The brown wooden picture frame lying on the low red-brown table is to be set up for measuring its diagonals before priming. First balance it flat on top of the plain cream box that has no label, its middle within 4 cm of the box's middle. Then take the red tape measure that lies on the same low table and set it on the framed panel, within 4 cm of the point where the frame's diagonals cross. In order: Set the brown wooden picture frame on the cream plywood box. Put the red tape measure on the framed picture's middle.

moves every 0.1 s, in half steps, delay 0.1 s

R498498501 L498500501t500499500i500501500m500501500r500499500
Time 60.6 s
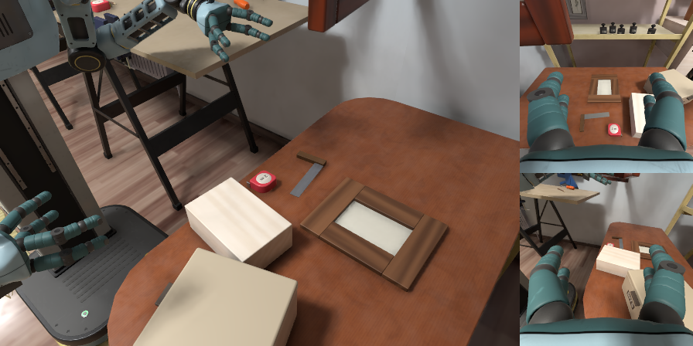C542 R425598342554520582584489448111t519434631i519566631m481566631r481434631e329592333 L492574448571527435433501426112t519566631i519434631m481434631r481566631e382590485

L501510492497498500500t500488500i500512500m500512500r500488500
L507524478496494501500
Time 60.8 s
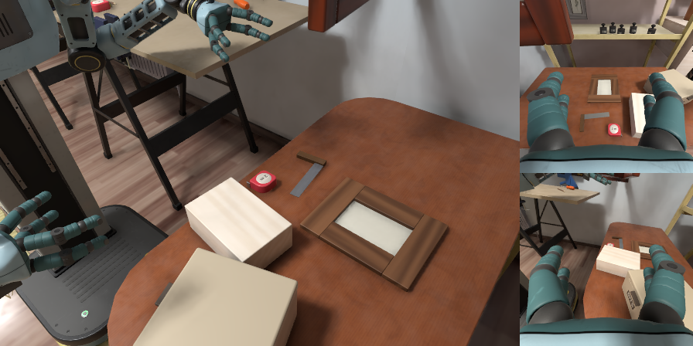C542 R425598342554520582584489447111t519434631i519566631m481566631r481434631e329592333 L492575448571527435433501426110t519563631i519436631m481436631r481564631e382590485

L517546456493490501500t500489500i500511500m500511500r500489500
L527566434489486502500t500489500i500511500m500511500r500489500
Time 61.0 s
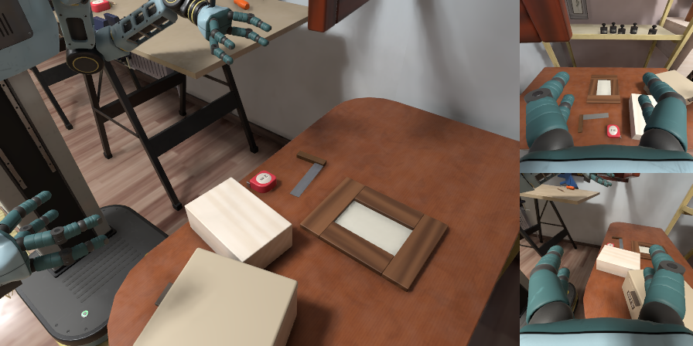C542 R425598342554520582584489447111t519434631i519566631m481566631r481434631e329592333 L493578445573526437435499424093t519554631i519445631m481445631r481555631e382591482

L541578416490486506500t500497501i500505501m500505501r500495501
L554578407489486512500t500486501i500522501m500522501r500478501
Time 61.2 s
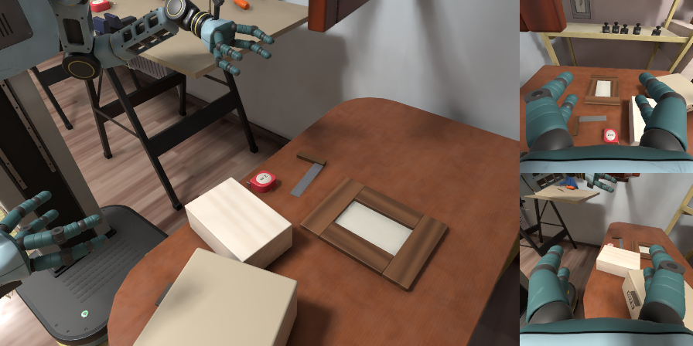C542 R425598342554520582584489447111t519434631i519566631m481566631r481434631e329592333 L497584439575524439438496422083t519549632i519450632m481450632r481550632e382593476

L567572404495488518500t500497499i500503499m500503499r500497499
L577566403497490524500t500499499i500501499m500501499r500499499
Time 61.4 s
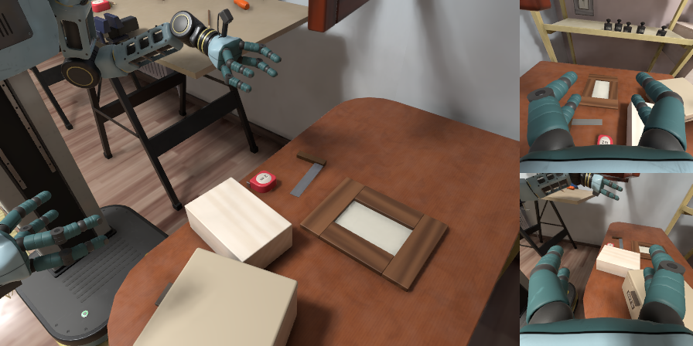C542 R425598342554520582584489447111t519434631i519566631m481566631r481434631e329592333 L502591431577526441441491420067t519543632i519459632m481459632r481541632e386596469

L583560403504494529500t500496499i500506499m500506499r500494499
L587554402511500533500t500501499i500498499m500498499r500502499
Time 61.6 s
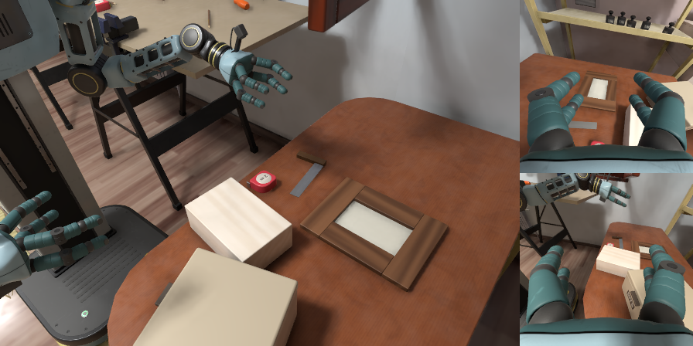C542 R425598342554520582584489447111t519434631i519566631m481566631r481434631e329592333 L509597423576532443444487418072t519545631i519456632m481456632r481544632e394599463

L590550402516504536500t500501500
L591546404519506537500
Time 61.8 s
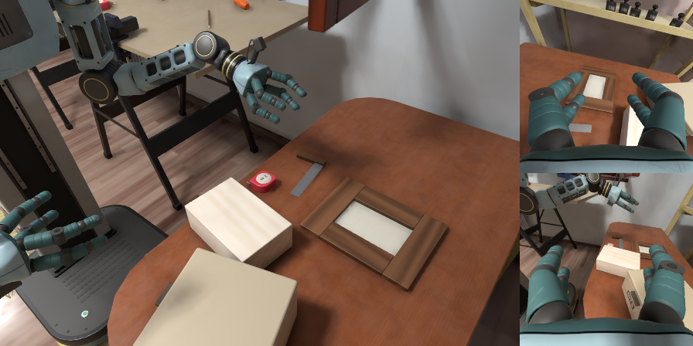C542 R425598342554520582584489447111t519434631i519566631m481566631r481434631e328592333 L517601414571541443444484418070t519544631i519457631m481457631r481543631e405600457

R498500501 L590544402521508532500i500497500m500497500r500503500
L589542401524510524500
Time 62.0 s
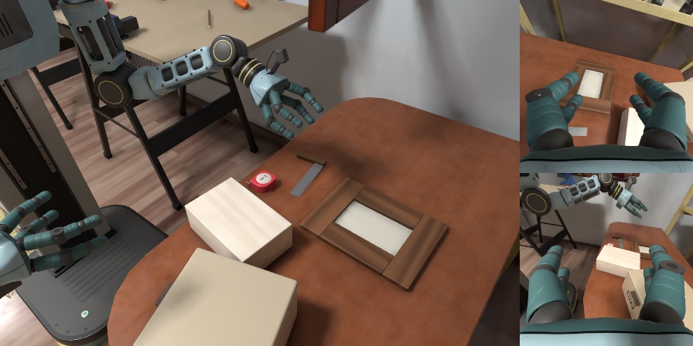C542 R425598342554520582584489447111t519434631i519566631m481566631r481434631e328592333 L525606406565551444444483419074t519546631i519455631m481455631r481545631e416599451

L587540399525512516500
L585540396525514507500
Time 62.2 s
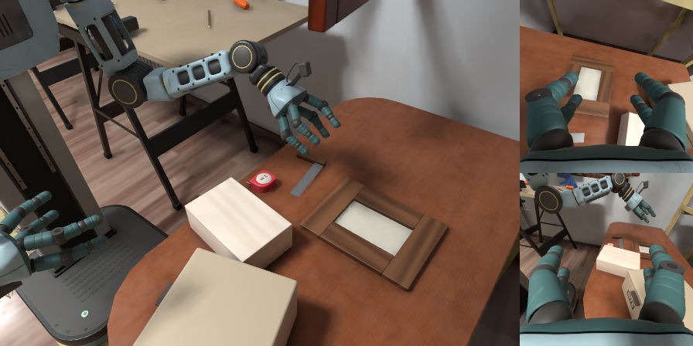C542 R425598342554520582584489447111t519434631i519566631m481566631r481434631e328592333 L532610397560559446442485420075t519546631i519454631m481454631r481546631e427596446

L580540397524514500500
L576538399523514490500
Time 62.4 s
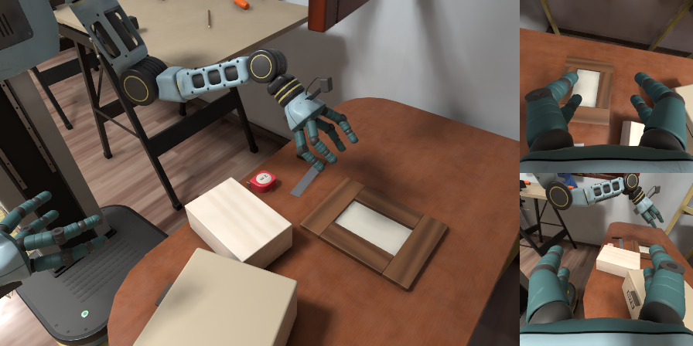C542 R425598342554520582584489447111t519434631i519566631m481566631r481434631e328592333 L539614389557563448439490421075t519546631i519454631m481454631r481546631e436591442

L565534411521512487500
L551526428515510487500
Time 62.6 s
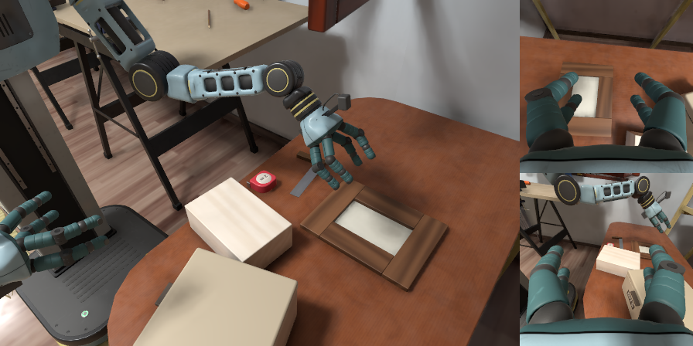C542 R425598342554520582584489447111t519434631i519566631m481566631r481434631e328592333 L546617380558564450436498423075t519546631i519454631m481454631r481546631e443585437

L533516455511506491500
L516506478
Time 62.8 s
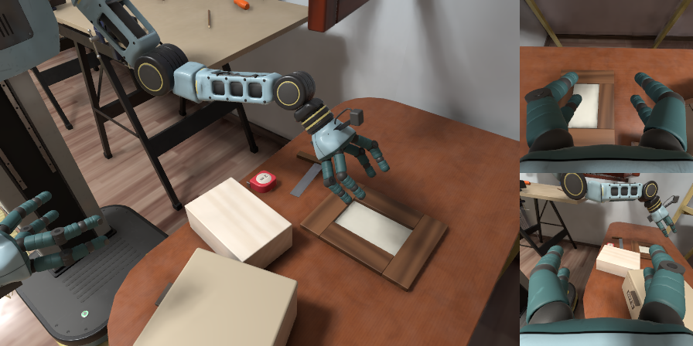C542 R425598342554520582584489447111t519434631i519566631m481566631r481434631e328592333 L549619375558564451434502425075t519546631i519454631m481454631r481546631e447581434

hold
hold
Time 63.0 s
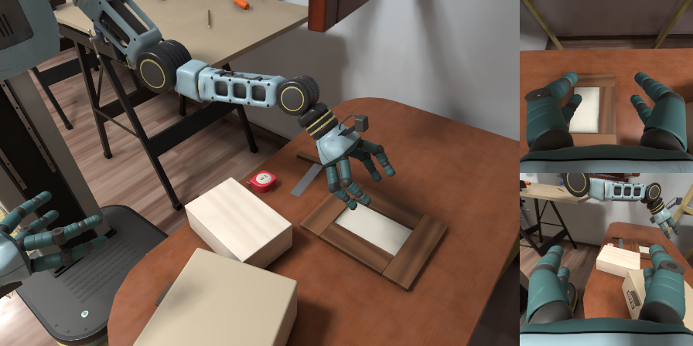C542 R425598342554520582584489448111t519434631i519566631m481566631r481434631e328592333 L550619374559565451434504425075t519546631i519454631m481454631r481546631e448580434

hold
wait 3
L497496503
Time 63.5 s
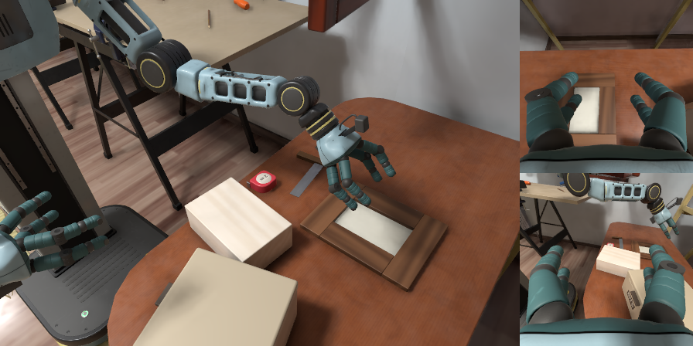C542 R425598342554520582584489448111t519434631i519566631m481566631r481434631e328592333 L550619374559564451434504425075t519546631i519454631m481454631r481546631e448580434

hold
hold
hold
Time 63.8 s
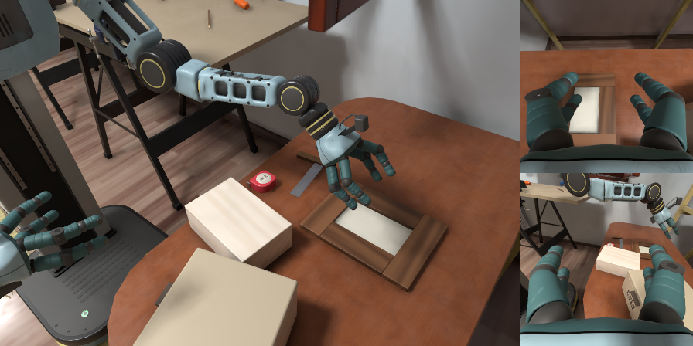C542 R425598342554520582584489448111t519434631i519566631m481566631r481434631e328592333 L550619375559564451434504425075t519546631i519454631m481454631r481546631e448580434

hold
R498502501 L498502501
R498512501e502514499 L498512501e502512499
R498528501e502528499 L498526501e502526499
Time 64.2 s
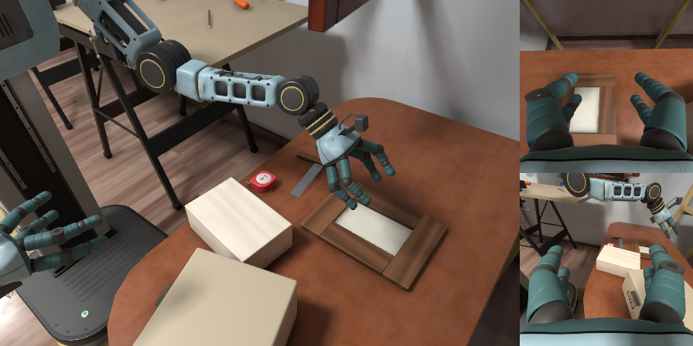C542 R425598342554520582584489448111t519434631i519566631m481566631r481434631e328592333 L550619375559564451434504425075t519546631i519454631m481454631r481546631e448581434

R498544501e503544500 L498544501e502542499
R500556500e503550500 L500556500e502548499
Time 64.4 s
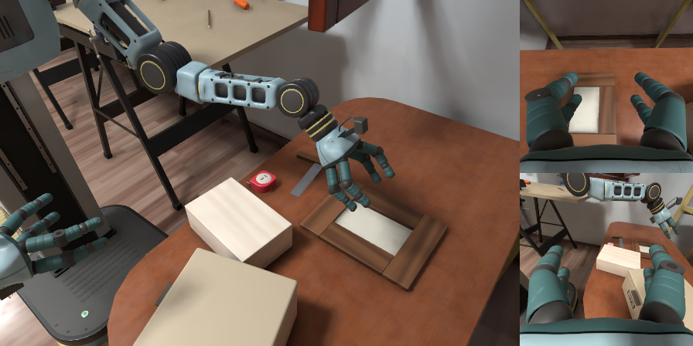C542 R425601342554520582584489448111t519434631i519566631m481566631r481434631e328595333 L550622375559564451434504425075t519546631i519454631m481454631r481546631e448584434

R500562500e504554502 L500562500e503550497
R498560501e503554500 L498558501e502552499
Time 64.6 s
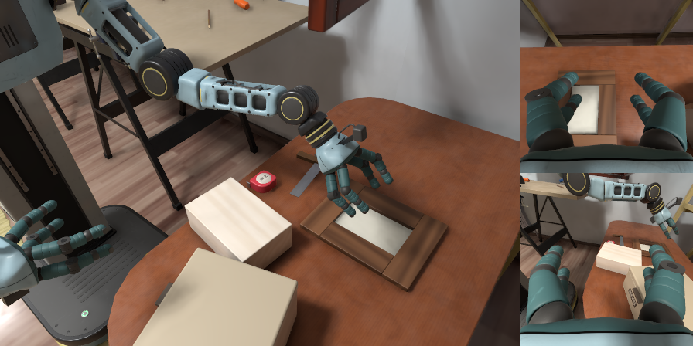C542 R425606342554520582584489448111t519434631i519566631m481566631r481434631e328600333 L550627375559564451434504425075t519546631i519454631m481454631r481546631e448588434

R498556501e503554500 L498554501e502552499
R497556500e502554499 L498554501e502552499
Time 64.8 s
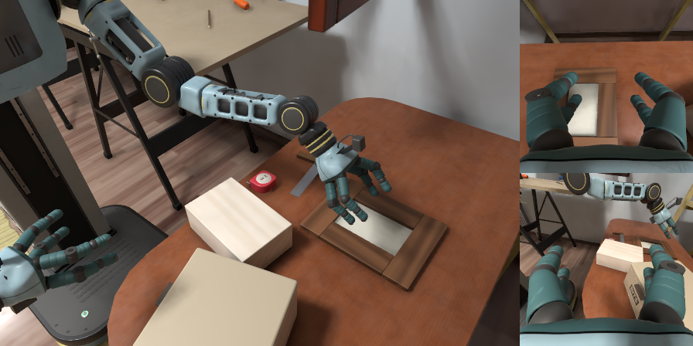C542 R425611342554520582584489448111t519434631i519566631m481566631r481434631e328605333 L550632375559564451434504425075t519546631i519454631m481454631r481546631e448593434

R497554500e502554499 L497554500e502552499
R498554501e502554499 L497554500e502552499
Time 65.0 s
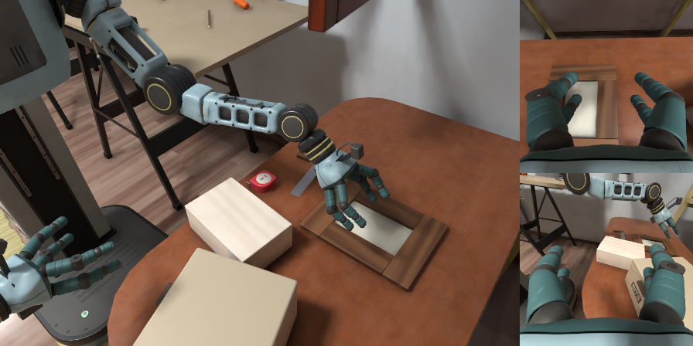C542 R425616342554520582584489448111t519434631i519566631m481566631r481434631e328609333 L550637375559564451434504425075t519546631i519454631m481454631r481546631e448597434

R498550501e503554500 L498550501e500552500
R498552501e503554500 L498550501e502552499
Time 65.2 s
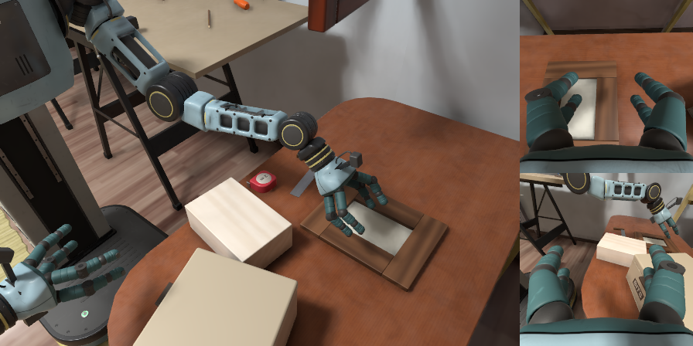C542 R425620342554520582584489448111t519434631i519566631m481566631r481434631e328614333 L550642374559564451434504425075t519546631i519454631m481454631r481546631e448602434

R498550501e503554500 L498550501e502552499
R498552501e502554499 L498552501e502552499
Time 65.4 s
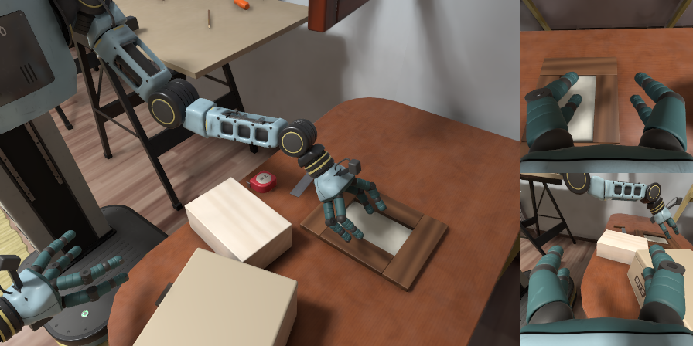C542 R425625342554520582584489448111t519434631i519566631m481566631r481434631e328618333 L550646375559564451434504425075t519546631i519454631m481454631r481546631e448606433

R498550501e502554499 L498550501e503552500
R498544501e502552496 L498544501e500554500
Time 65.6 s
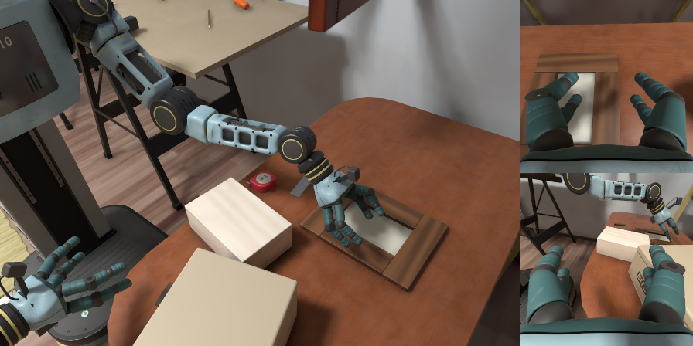C542 R425629342554520582584489448111t519434631i519566631m481566631r481434631e328623333 L550651375559564451434504425075t519546631i519454631m481454631r481546631e448611433

R500530500e502544496 L498530501e500544500
R500516500
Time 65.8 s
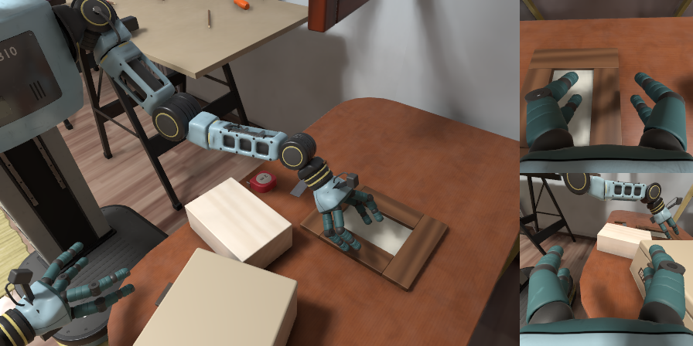C542 R425633342554520582584489448111t519434631i519566631m481566631r481434631e328627333 L550654375559564451434504425075t519546631i519454631m481454631r481546631e448616434

hold
hold
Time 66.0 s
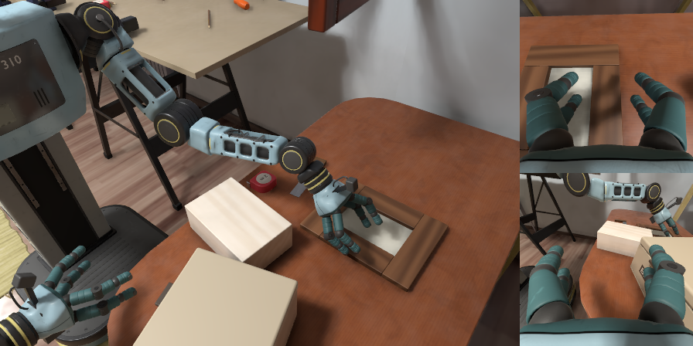C542 R425634342554520582584489447111t519434631i519566631m481566631r481434631e328629333 L550656375559564451434504425075t519546631i519454631m481454631r481546631e448617434

R498500501
hold
hold
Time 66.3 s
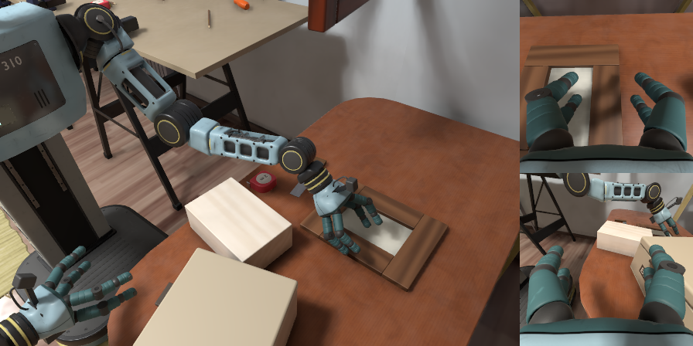C542 R425634342554520582584489448111t519434631i519566631m481566631r481434631e328629333 L550656375559564451434504425075t519546631i519454631m481454631r481546631e448617434

Lt500498500i500502500m500502500r500498500
L498502501t500496500i500507500m500507500r500493500
L500506500t500499500i500501500m500501500r500499500
L501512502t500494500i500510500m500510500r500490500
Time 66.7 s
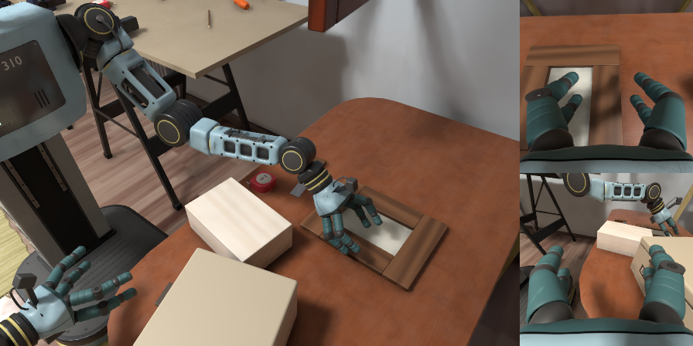C542 R425634342554520582584489448111t519434631i519566631m481566631r481434631e328629333 L550656375559564451434504425070t519543631i519457631m481457631r481543631e448617434

L503512500t500499500i500501500m500501500r500500499
L501514502i500499500m500499500r500501500
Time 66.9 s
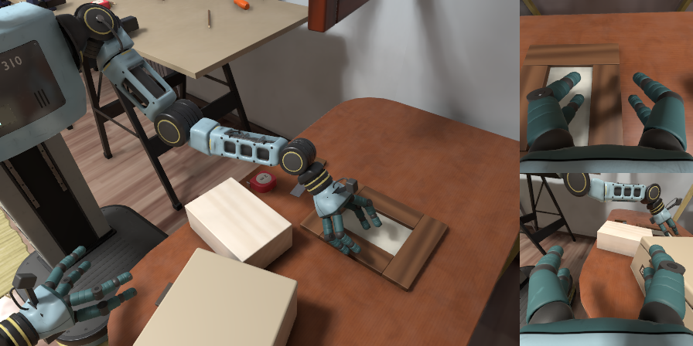C542 R425634342554520582584489448111t519434631i519566631m481566631r481434631e328629333 L550657375559564451434504425065t519541631i519460631m481460631r481540631e448616433

L501512502i500497500m500497500r500503500
L501512502
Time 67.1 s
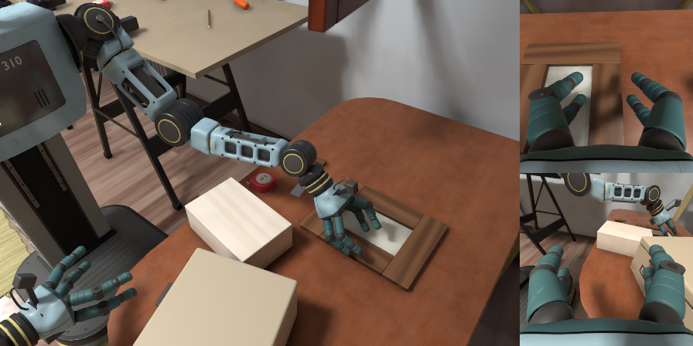C542 R425634342554520582584489448111t519434631i519566631m481566631r481434631e328629333 L550658375559564451434504425066t519542631i519459631m481459631r481541631e449616433

L501512502
L500514500
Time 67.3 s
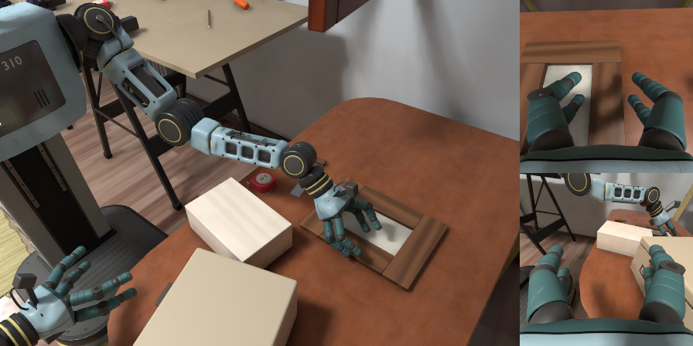C542 R425634342554520582584489448111t519434631i519566631m481566631r481434631e328629333 L551659375559564451434504425067t519542631i519459631m481459631r481542631e449616433

L500514500
L498514501
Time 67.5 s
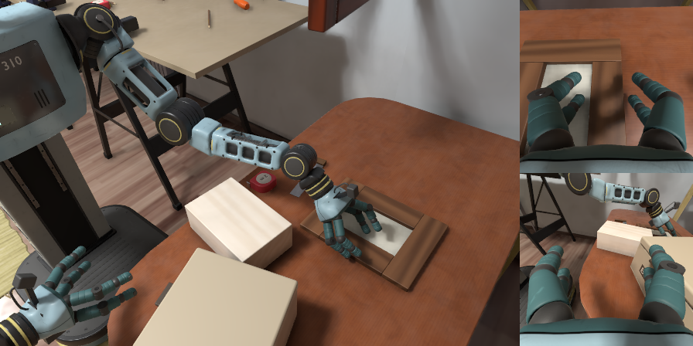C542 R425634342554520582584489448111t519434631i519566631m481566631r481434631e328629333 L551661374559564451434504425067t519542631i519459631m481458631r481542631e449615433

L498514501
L498512501499498498500
